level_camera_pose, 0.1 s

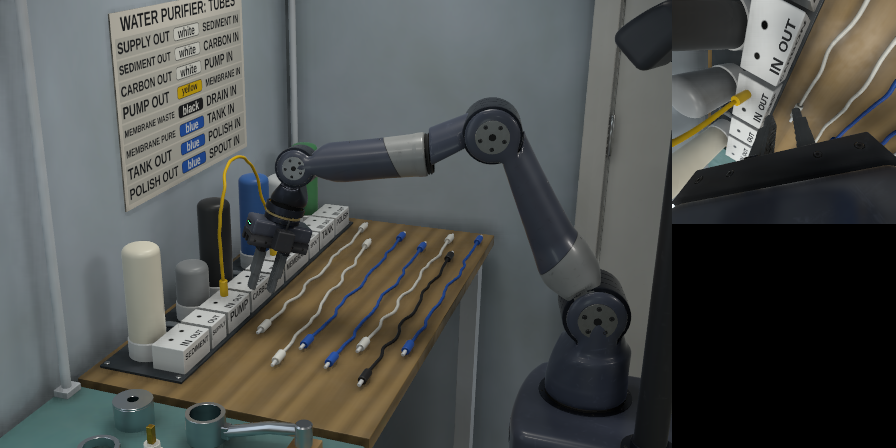R -135 646 1485, -30 95 -10, 89 32 34, 26. Base. Camera 1526, 0 34 94, 100 0 0
R466661621470595490589532534026 B500500500

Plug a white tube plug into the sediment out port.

R468664622476593474595528511026
